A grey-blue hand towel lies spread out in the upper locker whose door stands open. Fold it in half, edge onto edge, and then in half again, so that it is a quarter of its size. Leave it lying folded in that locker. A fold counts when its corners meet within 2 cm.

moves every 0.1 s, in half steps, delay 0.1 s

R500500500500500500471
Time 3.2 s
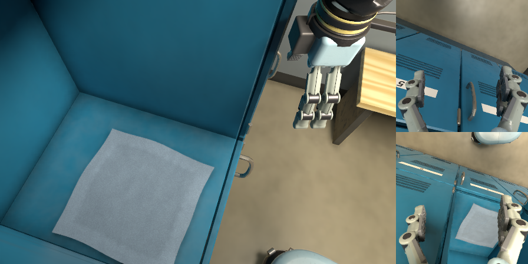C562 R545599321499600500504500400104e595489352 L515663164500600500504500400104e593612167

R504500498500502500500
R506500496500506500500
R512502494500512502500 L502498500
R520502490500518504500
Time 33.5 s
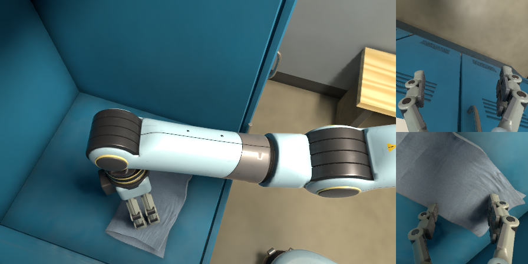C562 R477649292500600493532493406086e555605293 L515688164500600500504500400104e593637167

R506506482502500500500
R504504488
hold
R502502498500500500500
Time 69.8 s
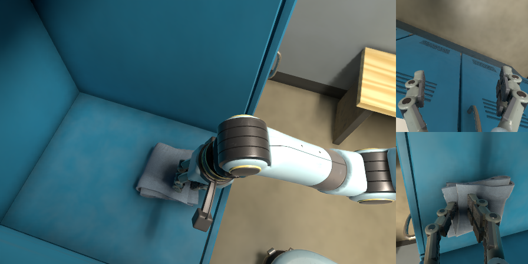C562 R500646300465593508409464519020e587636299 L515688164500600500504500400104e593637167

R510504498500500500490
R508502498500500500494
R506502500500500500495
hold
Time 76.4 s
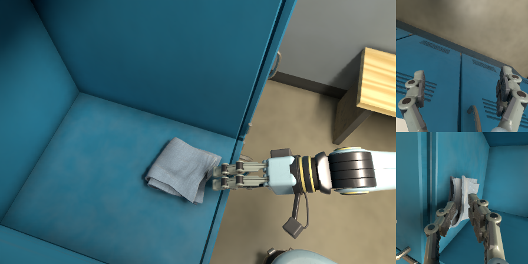C562 R516640298409541506459409501022e642644308 L515688164500600500504500400104e593637167

R498460494500500506540
R498442492500500510540
R498426490502500512540
R498420490502500514500
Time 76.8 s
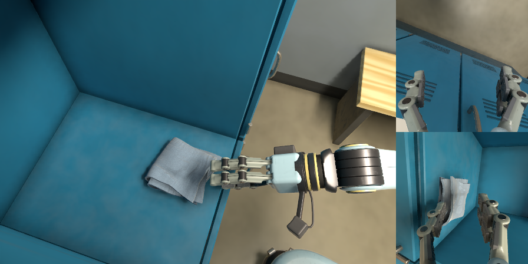C562 R516632297407537506463407501059e640645307 L515688164500600500504500400104e593637167

R498424490502500514500
R498434490500500512500
R498452494500500508500
R498468496
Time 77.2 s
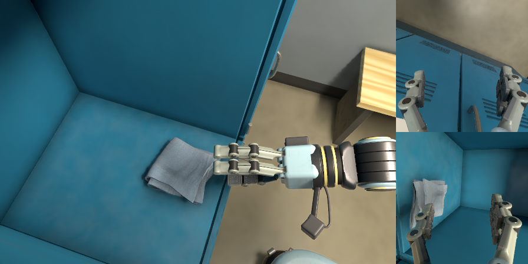C562 R516617295404529506471404501085e635646304 L515688164500600500504500400104e593637167

hold
R500494500500500502500
hold
hold
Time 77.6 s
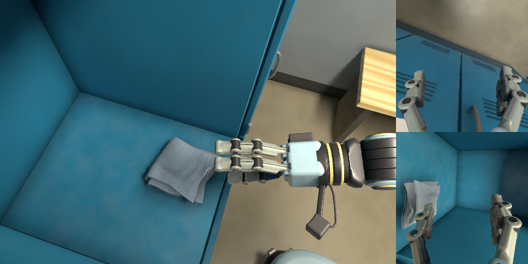C562 R516613295404527506473404500085e633646303 L515688164500600500504500400104e593637167

hold
hold
hold
hold
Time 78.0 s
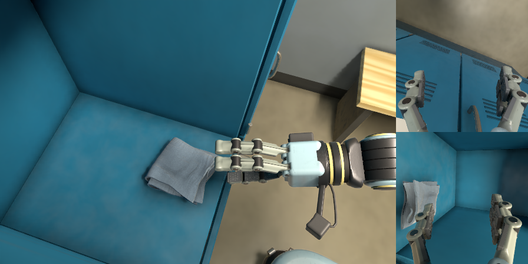C562 R516613295404526506474404501085e633646303 L515688164500600500504500400104e593637167

hold
hold
hold
hold
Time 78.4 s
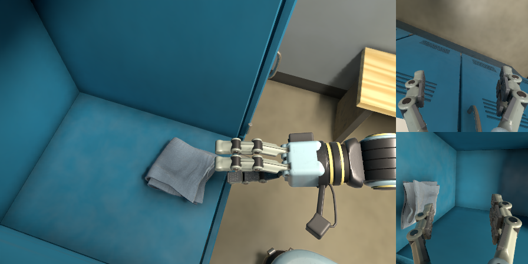C562 R516613295404526506474404500085e633646303 L515688164500600500504500400104e593637167

done
